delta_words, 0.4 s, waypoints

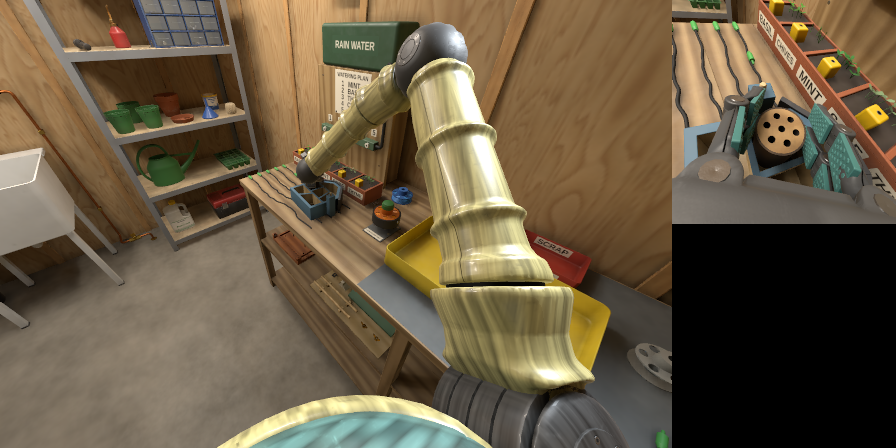R -101 502 938, -4 55 83, 100 -1 5, 54. Base. Head -31 39. Camera 602, 0 63 78, 100 0 0

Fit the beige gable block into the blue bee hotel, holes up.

R up 30 open 11 B500500501
